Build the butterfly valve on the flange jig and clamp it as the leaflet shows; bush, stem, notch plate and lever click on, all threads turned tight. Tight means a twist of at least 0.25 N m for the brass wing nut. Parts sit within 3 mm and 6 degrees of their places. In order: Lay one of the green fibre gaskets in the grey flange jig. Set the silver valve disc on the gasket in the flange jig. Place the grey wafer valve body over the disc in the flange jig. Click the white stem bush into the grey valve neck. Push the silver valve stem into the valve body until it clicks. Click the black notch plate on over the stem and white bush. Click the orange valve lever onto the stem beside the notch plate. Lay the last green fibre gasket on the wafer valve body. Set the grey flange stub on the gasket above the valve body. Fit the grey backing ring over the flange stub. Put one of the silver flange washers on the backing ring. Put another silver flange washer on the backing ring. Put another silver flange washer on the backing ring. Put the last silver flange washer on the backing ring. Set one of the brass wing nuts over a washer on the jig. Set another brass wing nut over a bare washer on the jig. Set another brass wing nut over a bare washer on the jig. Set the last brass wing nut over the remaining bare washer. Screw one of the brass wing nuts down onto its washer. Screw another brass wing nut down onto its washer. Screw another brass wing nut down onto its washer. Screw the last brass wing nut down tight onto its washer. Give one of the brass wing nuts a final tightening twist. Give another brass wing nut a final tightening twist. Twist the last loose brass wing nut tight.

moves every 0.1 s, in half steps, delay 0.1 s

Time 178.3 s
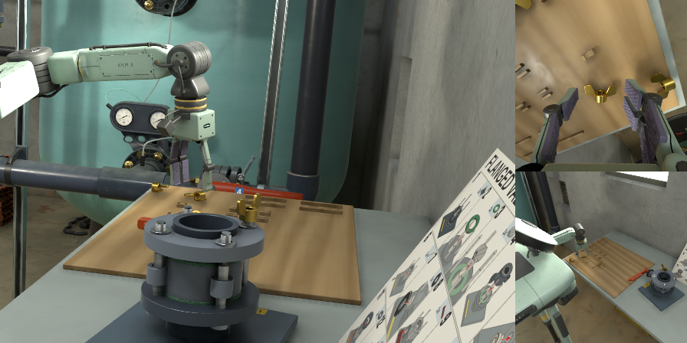C512 R475578600509599511422500562065e386532623

hold
hold
R500518498
R500532498500498500500
R500534498
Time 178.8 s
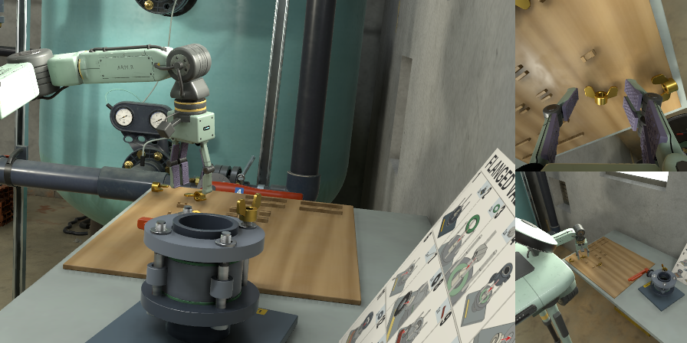C512 R475580600509599511422500562065e386533623

R500526498
R500514500
hold
hold
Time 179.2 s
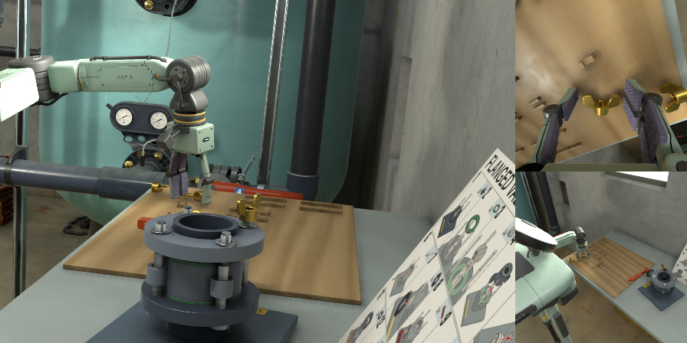C512 R476585600509599511421500562065e386536624

R500500500500500500480
hold
hold
hold
hold
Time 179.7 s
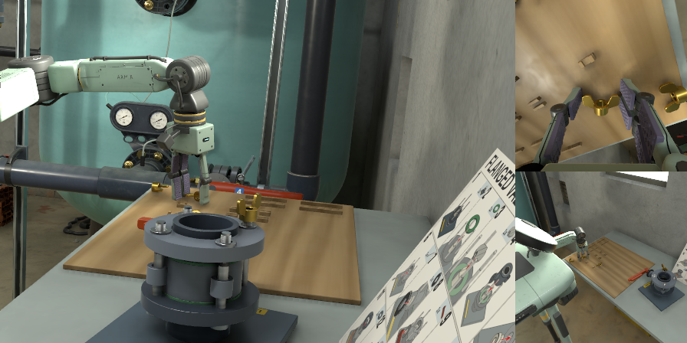C512 R476585600509599511421500562053e386536624

hold
hold
R500500500500500500490
hold
hold
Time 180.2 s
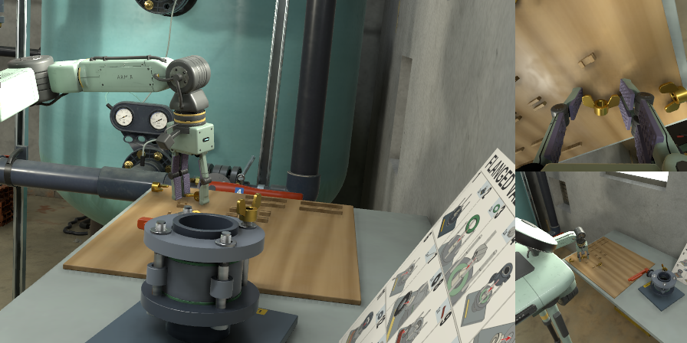C512 R476585600509599511421500562052e386536624

hold
hold
R500482494
R502464483496498499500e507480496
R505456455488494501500e517480496
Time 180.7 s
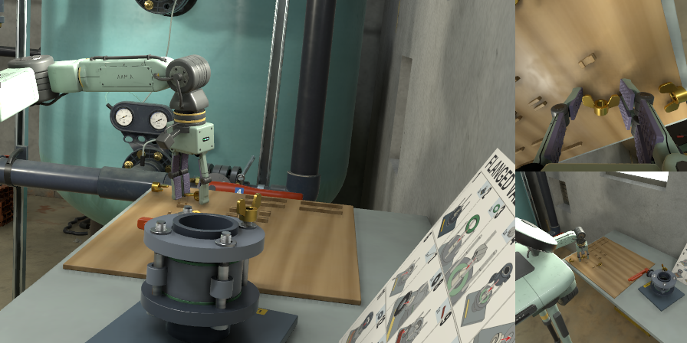C512 R476583600509599511421500562052e386535624

R510458425480492501500e528490497
R516452401473490501500e542490494
R517446386468488502500e548492492
R515444381466488502500e551498491
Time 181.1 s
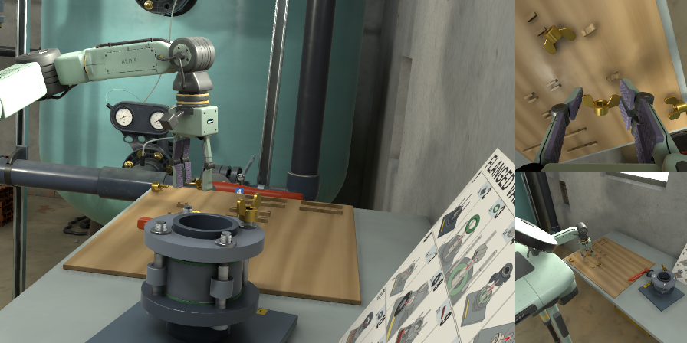C512 R478574585508600498418508557052e392532622

R515444381466488502500e551496489
R518446382464488505500e552494487
R518446382464488505500e554494484
R519448378464488505500e554500484
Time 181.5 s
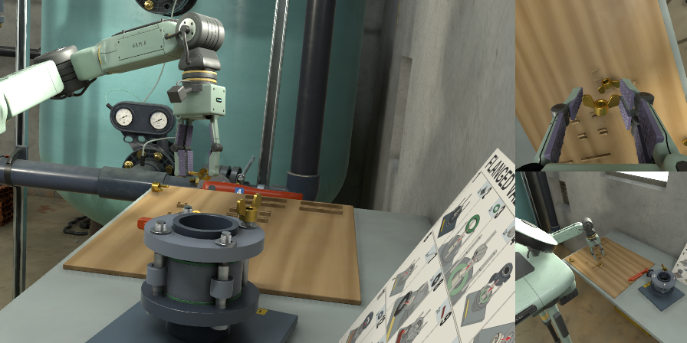C512 R481562560507597475413518546052e403530620

R517452380467488506500e555502482
R516454376465488507500e557506480
R517458378465488507500e553512480
R518462376463488509500e554514478
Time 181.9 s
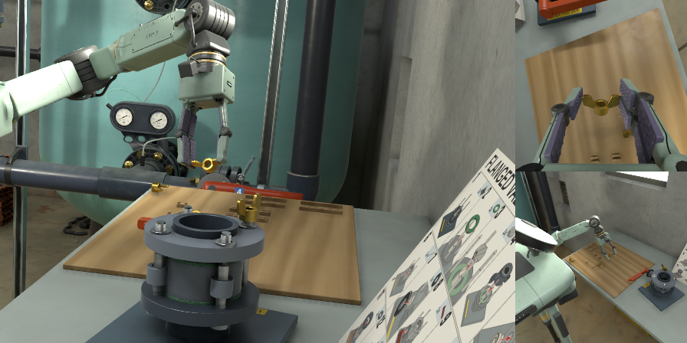C512 R484551534505588453408523533052e415529616

R520466373463488509500e559516473
R520472373463490509500e559520471
R519476371461490510500e556522469
R520480373462490512500
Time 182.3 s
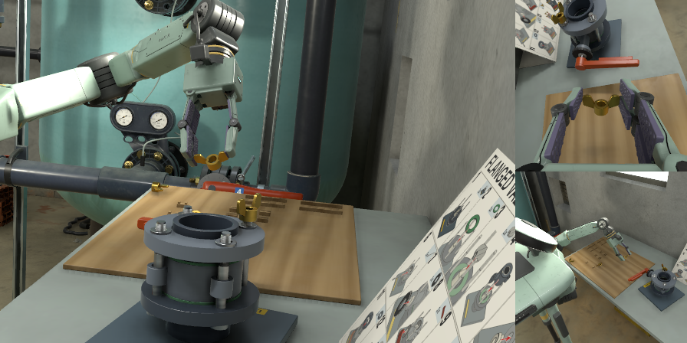C512 R488543504504571430404523518052e430533608

R519484369462490514500
R521490369462492514500
R519494371462492514500e562542449
R519494371462492514500e557536447
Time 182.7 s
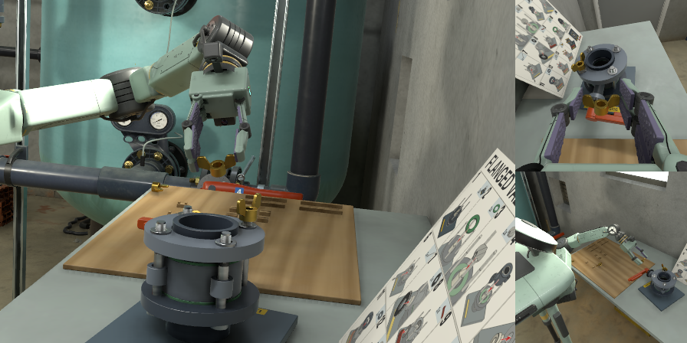C512 R492540476502551414401516507052e444540598

R519496369462492514500
R520498373464494513500
R520498382466496513500
R517508403472496511500
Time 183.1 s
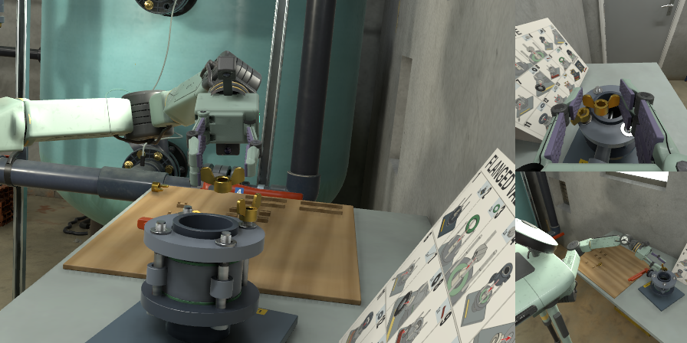C512 R495539452502530405400507501052e454547587

R511520429477496508500e525546452
R507528461486498503500
R504532483
R503522495
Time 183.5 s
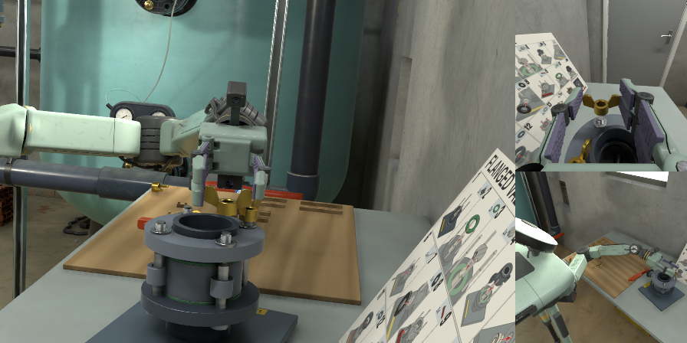C512 R498542436501514401400500499052e460556576

hold
hold
R500500502
hold
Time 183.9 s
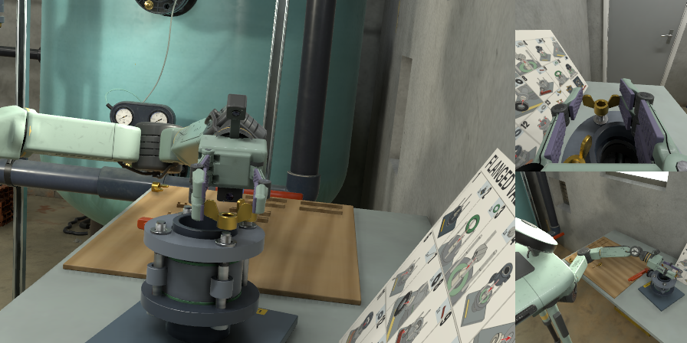C512 R498545436502514401400501498052e460558576

hold
R498504500
R498510500
R500514500
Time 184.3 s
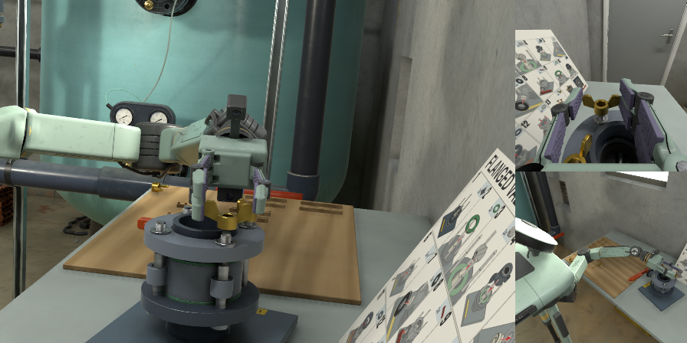C512 R498545436502514401400501498052e460559576

R500512500
R500508500
hold
hold
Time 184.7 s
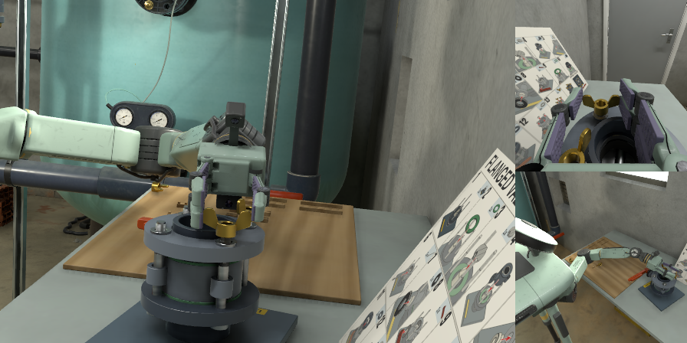C512 R498547436502514401400501498052e460560576

R500500500
hold
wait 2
R500500500500500500510
hold
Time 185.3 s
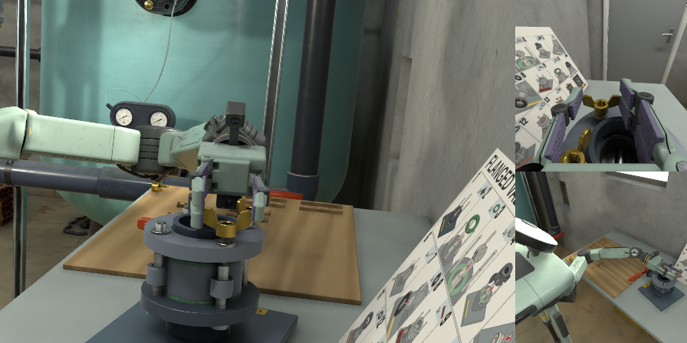C512 R498547436502514401400501498052e460560576

hold
hold
hold
hold
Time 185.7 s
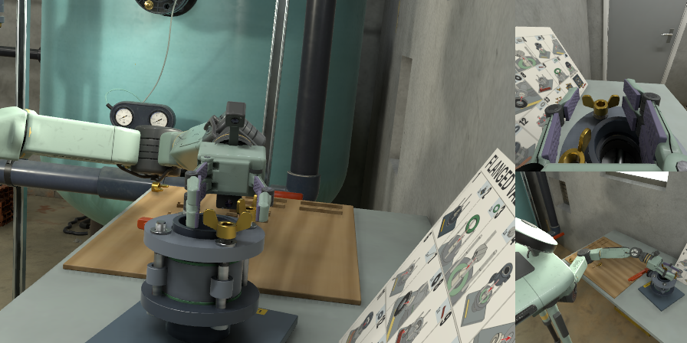C512 R498547436502514401400501498062e460560576

R500482500
R500462502
R499442502
R500432500
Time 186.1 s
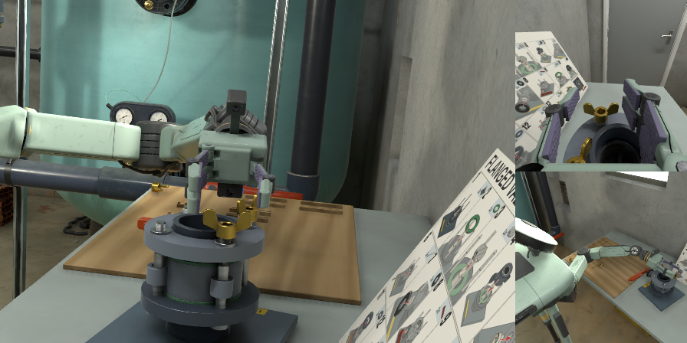C512 R498542436502514401400501498062e460558576

R500442498
R500464500
R500480500
hold
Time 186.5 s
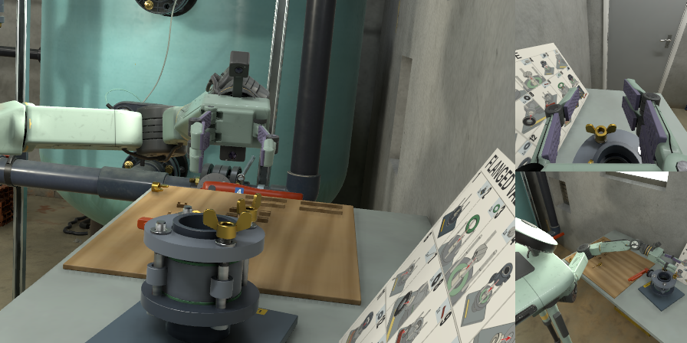C512 R498531436502514401400501498062e461551575

hold
hold
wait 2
B498496500
B494490500
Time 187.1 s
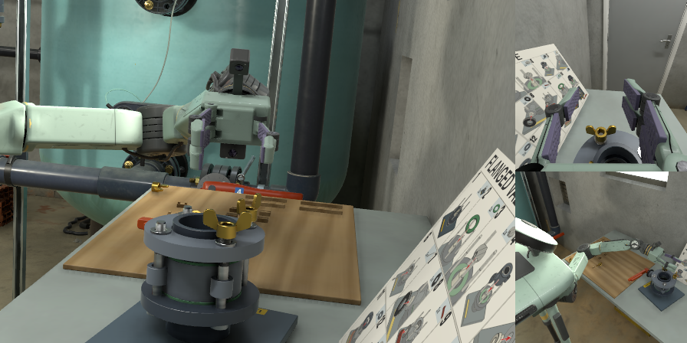C512 R498531436502514401400501498062e461550575

B490482500
B486475500
B483469500
B481465500
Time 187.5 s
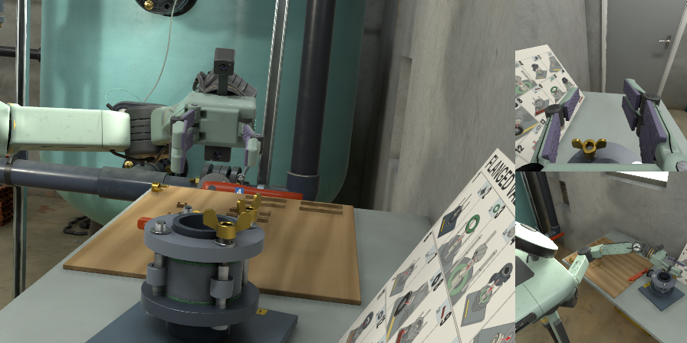C512 R492531428502514401400501498062e457550569

B480461500
B479460500
B479461500
B479462500
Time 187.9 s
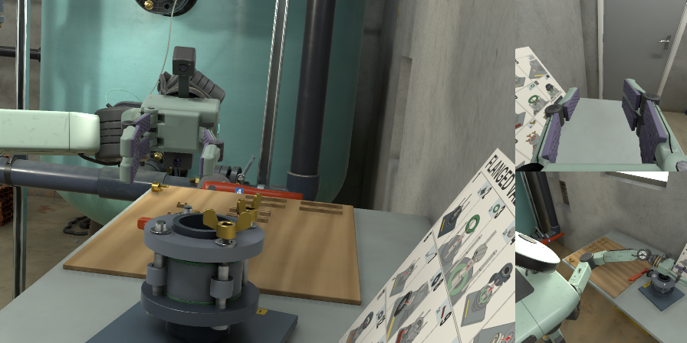C512 R482531413502514401400501498062e447550554

B481465500
B483469500
B487475500
B491483500
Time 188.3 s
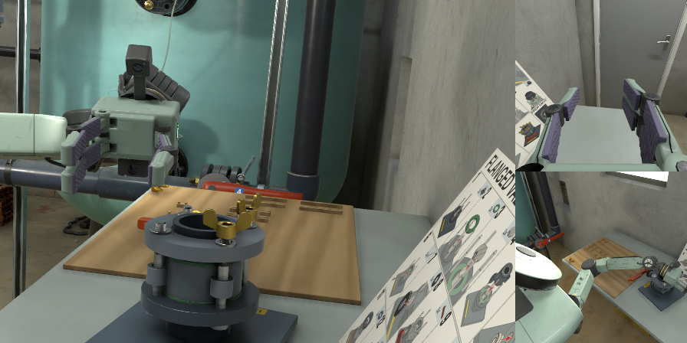C512 R472531398502514401400501498062e435550537

B494489500
hold
hold
hold
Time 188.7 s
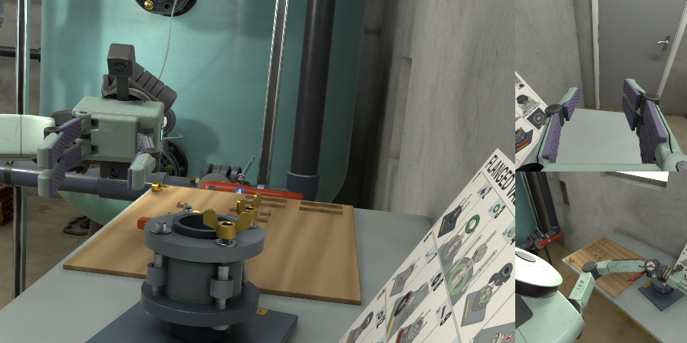C512 R470531395502514401400501498062e433550535

hold
hold
R498506525505500505503
R497512554511498510500
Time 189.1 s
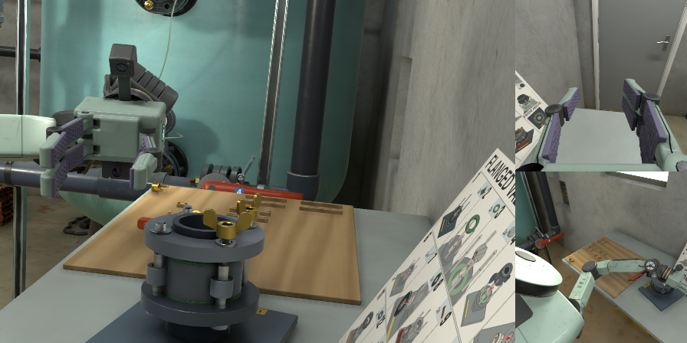C512 R470531396502515401400500498062e433550535

R496516590517498516500
R494522615522498523500e451482576
R496528631525496527500
R493528636525494527500e435472576
